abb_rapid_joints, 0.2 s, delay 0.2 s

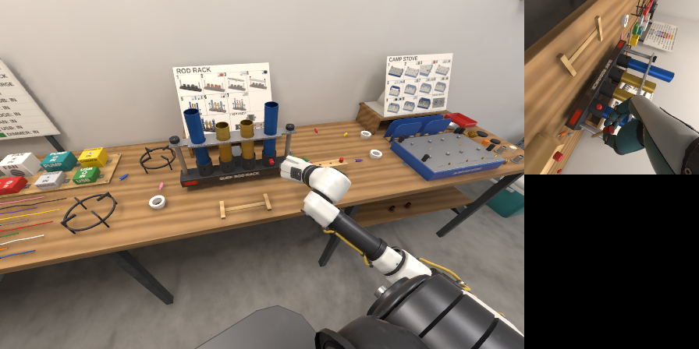R joints -9 45 127 10 -48 -42, 487 -395 185, 67 -62 -42, 64 76 -11, 9, tips 15 35 124, 24 58 125, 6 61 125, -10 42 56, -22 42 51. Torso joints 344. Base. Head -28 42. Camera 83 -44 649, 63 -35 -69, -47 -88 2
MoveAbsJ [-8.5,45.0,126.5,10.4,-47.6,-41.8], vmax, fine, tool0;
g_MoveTo 9.3;
Set_thumb [15.1,35.2,124.2];
Set_index [23.6,58.2,125.5];
Set_middle [6.5,61.0,125.1];
Set_ring [-10.0,42.3,55.9];
Set_little [-21.8,41.6,50.5];
Set_torso [343.9];
Set_base [0.0,0.0,0.0];
Set_head [-27.9,42.0];

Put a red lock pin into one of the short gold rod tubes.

MoveAbsJ [-8.3,32.5,129.2,13.1,-46.4,-72.7], vmax, fine, tool0;
g_MoveTo 0.0;
Set_thumb [16.9,50.4,119.0];
Set_index [21.8,49.6,122.6];
Set_middle [6.1,53.3,122.1];
Set_ring [-10.6,41.8,56.5];
Set_little [-21.1,40.8,51.2];
Set_base [-0.1,0.0,0.0];
